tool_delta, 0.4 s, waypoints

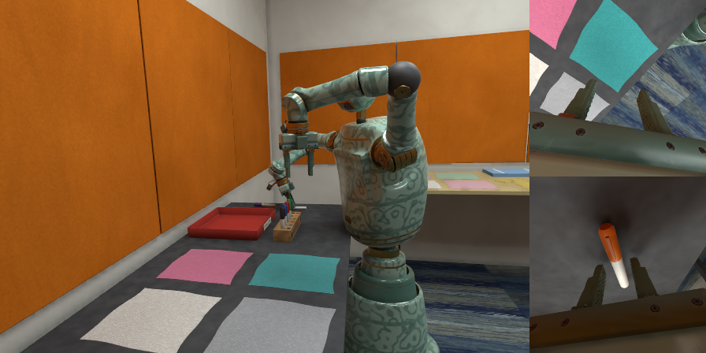R 128 466 1788, 38 92 -6, 17 0 99, 36. L 98 174 1054, 0 100 2, 98 -1 17, 60. Base. Camera 493, -1 17 99, 100 5 0

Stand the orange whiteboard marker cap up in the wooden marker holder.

R506499515 L500500500 B500500500
